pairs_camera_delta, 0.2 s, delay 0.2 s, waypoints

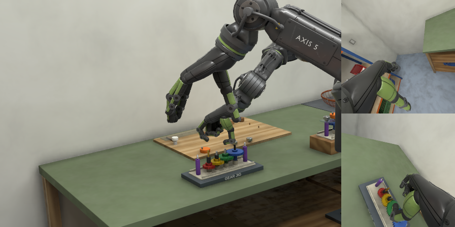R 141 95 1758, 1 96 29, -88 -13 45, 30, tips 16 16 107, 16 78 108, 6 44 74, -10 41 65, -21 39 59. L 66 3 1081, 6 96 27, 94 3 -34, 96, tips 15 12 123, 21 -106 124, 4 -106 125, -13 -107 122, -28 -104 102. Base. Camera 1517, -6 -96 -26

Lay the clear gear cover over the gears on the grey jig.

R: position x=-19 y=-50 z=+68 rotation rx=-0.2 ry=+6.2 rz=+1.3 grip=+1 thumb thumb_x=+0 thumb_y=+0 thumb_z=+0 index index_x=+0 index_y=+0 index_z=+0 middle middle_x=+0 middle_y=+0 middle_z=+0 ring ring_x=+0 ring_y=+0 ring_z=+0 little little_x=+0 little_y=+1 little_z=-1 | L: position x=+1 y=+0 z=+0 rotation rx=+0.0 ry=+0.0 rz=+0.1 | base forward=+0 left=+0 turn_left=+0.0
